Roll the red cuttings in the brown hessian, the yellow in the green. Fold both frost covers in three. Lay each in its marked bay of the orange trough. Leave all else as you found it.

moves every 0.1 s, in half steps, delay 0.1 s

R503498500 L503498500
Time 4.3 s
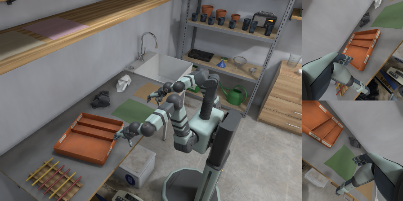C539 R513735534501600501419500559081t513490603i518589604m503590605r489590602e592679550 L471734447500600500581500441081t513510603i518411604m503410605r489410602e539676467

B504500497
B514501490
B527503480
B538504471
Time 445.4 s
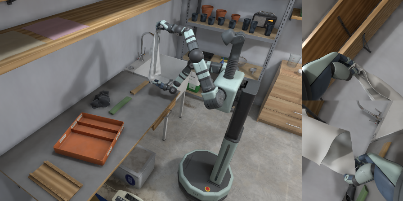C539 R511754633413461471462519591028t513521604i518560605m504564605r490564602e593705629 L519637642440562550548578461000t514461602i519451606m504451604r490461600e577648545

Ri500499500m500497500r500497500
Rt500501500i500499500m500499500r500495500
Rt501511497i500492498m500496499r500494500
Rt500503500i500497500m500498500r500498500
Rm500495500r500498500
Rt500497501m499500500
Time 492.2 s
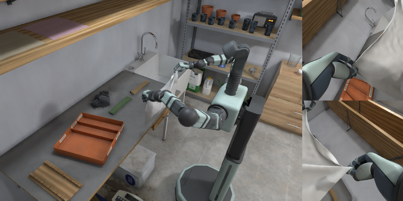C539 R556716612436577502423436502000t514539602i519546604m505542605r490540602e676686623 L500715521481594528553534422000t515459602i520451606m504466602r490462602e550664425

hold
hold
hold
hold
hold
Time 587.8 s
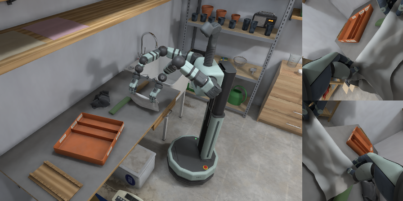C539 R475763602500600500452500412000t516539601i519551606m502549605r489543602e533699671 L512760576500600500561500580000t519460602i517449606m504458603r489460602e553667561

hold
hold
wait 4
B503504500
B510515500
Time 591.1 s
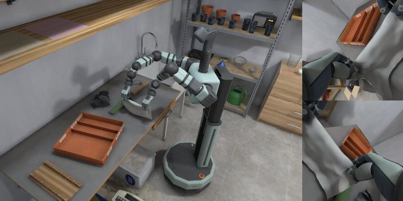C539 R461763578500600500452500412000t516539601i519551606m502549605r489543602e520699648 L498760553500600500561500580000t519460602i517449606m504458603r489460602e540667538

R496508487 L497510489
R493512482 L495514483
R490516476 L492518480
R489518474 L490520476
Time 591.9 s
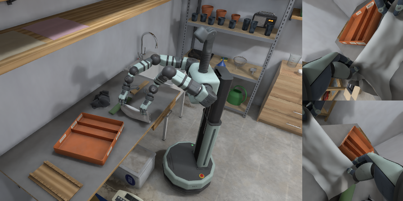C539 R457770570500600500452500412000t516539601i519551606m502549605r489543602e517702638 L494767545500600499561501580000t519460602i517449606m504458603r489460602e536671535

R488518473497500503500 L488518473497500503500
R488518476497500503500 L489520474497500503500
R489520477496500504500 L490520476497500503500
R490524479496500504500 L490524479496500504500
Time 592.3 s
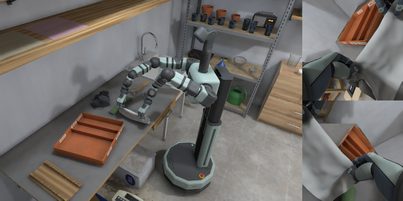C539 R453774564499600497452497412000t516539601i519551606m502549605r489543602e516706631 L491771540498600497560503580000t519460602i517449606m504458603r489460602e534674533

R492524480494500503500 L492526480496500504500
R492526483496500501500 L493526482496500504500
R493528484496500504500 L493528482
R495530486496500504500 L493530484497500503500
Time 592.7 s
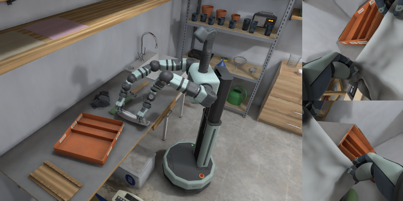C539 R451780560497600494452493412000t516539601i519551606m502549605r489543602e516711626 L488777535496600494560507579000t519460602i517449606m504458603r489460602e532679533

R495530486497500503500 L495530486497500503500
R496530487497500503500 L496530487497500503500
R497530489 L497530489497500503500
R497532491497500500500 L497530491e487540493
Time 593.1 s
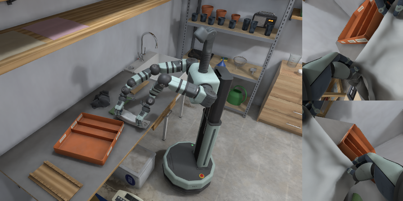C539 R449788556495599491453490413000t516539601i519551606m502549605r489543602e517717619 L486785532494599491560511579000t519460602i517449606m504458603r489460602e530686534

R499528493 L499530493499500501500e486542483
R502524493499500501500 L499526493e490534490
R503516497 L500518494e496522499
R503508500
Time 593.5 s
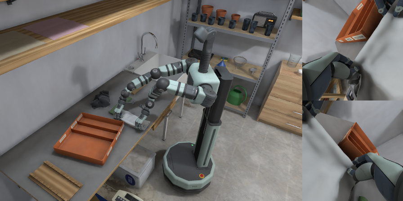C539 R448794555495599490453488413000t516539601i519551606m502549605r489543602e518722613 L485791530493599491560512579000t519460602i517449606m504458603r489460602e528693532

L504502501
hold
hold
Rt501522488i497477490m502490496
Rt500517492i497480492m501492497 Lt498481489i499521491m500504498r500498500
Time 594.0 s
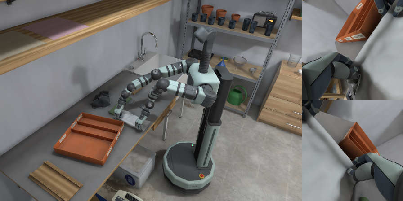C539 R448794555495599490453488413000t516539601i519551606m502549605r489543602e519723612 L485791530493599491560512579000t519460602i517449606m504458603r489460602e528693532

Rt499515493i497481493m501493497 Lt495496498i500511496m500498500r500495500
Rt499509496i499485495m500495498r500501500 L501498499t494511503i500501499m499492502r500490501
Rt498498500i504492497m500499499r500505500 Lt492513503m499491502r500491500
Rt497491503i504498499m500502500r500507500 Lt493513502m499491502
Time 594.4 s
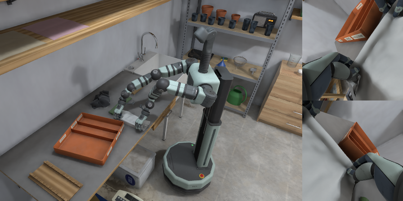C539 R448794555495599490453488413000t516538602i514552606m503548605r489544602e519723612 L485791530493599491560511579000t516464603i518449606m504454604r489453602e528693532

Rt495490503i502499499r500506500 Lt496507501i499500499m500496501
Rt495491502i502500499m500502500 Lt499502500m500499500
Rt497493501m500502500r500502500 Lt501500500i500498500r500498500
Rt498491501i501504500m500504500r500504500 Lt501502500i500496501m500498500r500496500
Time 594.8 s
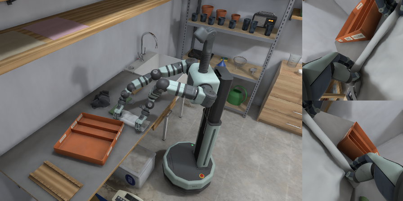C539 R447794555494599490453488413010t512528604i518551605m503550605r489550602e519723612 L485791530493599491560511579012t511473605i517450605m503448605r489449602e528693532

R506498500t499492500i500503500 L501500499
Li500498500
Ri499501500
Rt501495499i499504500m500504500r500504500 Lt500504500i500496500m500496500r500497500
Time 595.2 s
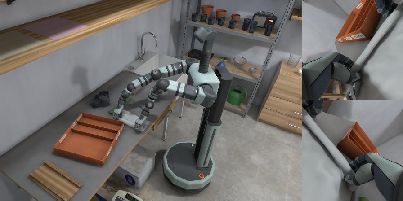C539 R447794555495599490453488413021t511520605i518554605m503554605r489554602e519723612 L485791530493599491560511579016t512475605i517447605m503446606r489446602e528693532

Rt501498500 Li500496500r500497500
Rt501501500
Rt501503500 L501498499
Rt501504500i500499500m500499500r500498500
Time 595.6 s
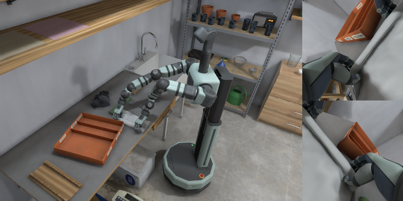C539 R447794555495599490453488413025t512520604i517557605m503558605r489558602e519723612 L485791530493599491560511579023t512479605i517443605m503443606r489443602e528693532

Rt501508498i500495499m500497499r500494500
Rt501511498i500493499m500496499 L503498500
Rt501509498 Li500499500m500499500r500499500
R506498500t500502500i500499500m501500500r500501500 Lt501503500i500497500m500497500r500496500
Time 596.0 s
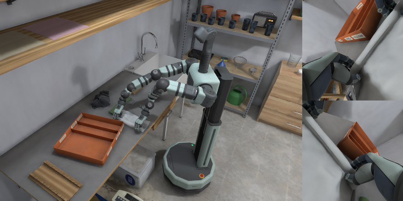C539 R447794555495599490453488413012t513529603i517552604m503554604r489552602e519723612 L485791530493599491560511579024t512479605i517443605m503442606r489442602e528693532

Rt500494501i500506501m500504501r500506500 Li500497500
Rt499489502i500509501m500507501r500509500 Lt500503500
hold
Rt500493501
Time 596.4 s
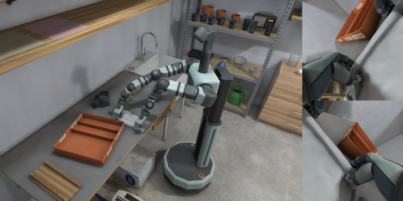C539 R447794555495599490453488413023t513523604i517558605m503559605r489559602e519723611 L485791530493599491560512579029t513482605i518440605m503440606r489439602e528693532

hold
hold
Lt500501500i500499500m500499500
Rt500496500i500503500m500503500r500503500 L501498499t500503500i500497500m500496500r500497500
Li500497500
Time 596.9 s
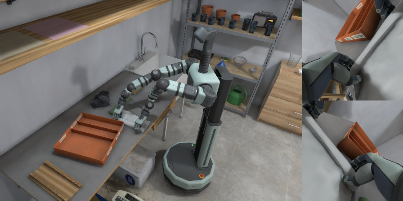C539 R447794555495599490453488413030t513518605i517561605m503561605r489561602e519723611 L485791530493599491560512579031t513482605i518439605m503439606r489439602e528693532

Rt500497500
hold
Rt500499500
Rt500498500i500501500m500501500r500501500 Lt500501500i500499500
Rt500497500i500502500m500502500r500502500 Lt500502500i500498500m500499500r500498500
R506496500t500496500
L501500499t500502500
hold
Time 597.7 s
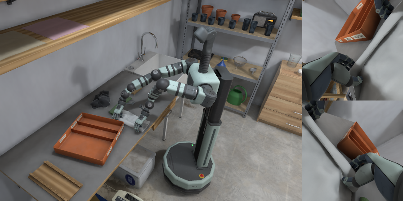C539 R447794554495599490453488413040t513513604i517565605m503566605r489566602e519723611 L485791530493599491560512579039t512486605i518435605m503435606r489434602e528693532

Rt500501500
Rt500501500 L503498500
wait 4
R507488502 L503488500
R507474502 L503474500
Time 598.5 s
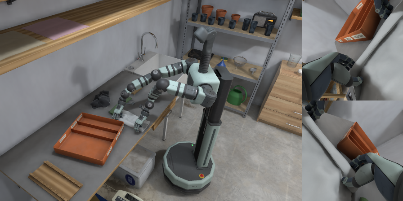C539 R447794554495599490453488413040t513513604i517565605m503566605r489566602e519722612 L485791530493599491560511579040t512487605i518435605m503435606r489434602e528693532

R506460503 L501462499
R507452502 L501454499
R508448500 L503450500
R506446500 L503448500499500501500
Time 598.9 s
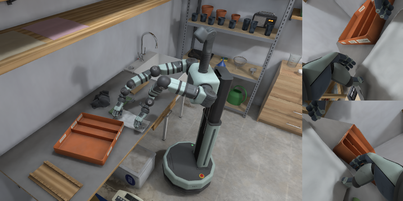C539 R448786555494599490453488413040t513513604i517565605m503566605r489566602e517718616 L485783530493599491560511579040t512487605i518435605m503435606r489434602e529687531

R506444503e497474511 L504446501
R508444506e496474515 L504446504
R508448509e498476516 L506448506
R508452509 L507452507
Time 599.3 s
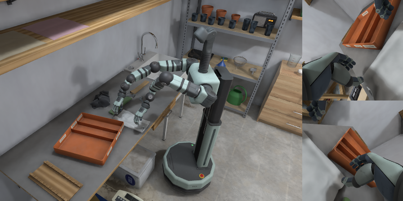C539 R448774555494599490453488413040t513513604i517565605m503566605r489566602e516711621 L485771531493599490560512579040t512487605i518435605m503435606r489434602e532678530

R510462507 L506462506
R507470504 L504472504
R506484503 L504484501e506488506
hold
